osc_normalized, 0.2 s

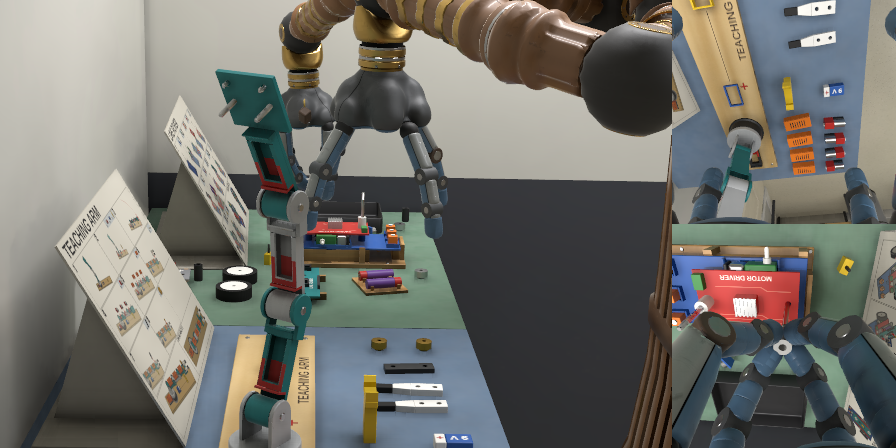R 600 -349 161, -7 0 -100, 74 -67 -5, 9, tips 0 -15 178, 14 0 178, 0 14 178, -15 0 178. L 480 333 287, 0 0 -100, -78 -63 0, 195, tips 0 110 179, 110 0 179, 0 -110 179, -110 0 179. Base. Camera 506 1751 652, 2 -96 -27, -100 -2 2

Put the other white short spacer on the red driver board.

[0.003, 0.001, -0.032, 0.000, 0.000, 0.000, 1.00, 0.000, 0.000, 0.000, 0.000, 0.000, 0.000, 0.000, 0.000, 0.000, 0.000, 0.000, 0.000, 0.000, 0.000, 0.000, 0.000, 0.000, 0.000, -1.00, 0.000, 0.000, 0.000, 0.000, 0.000, 0.000, 0.000, 0.000, 0.000, 0.000, 0.000, 0.000, 0.000, 0.000, 0.000]
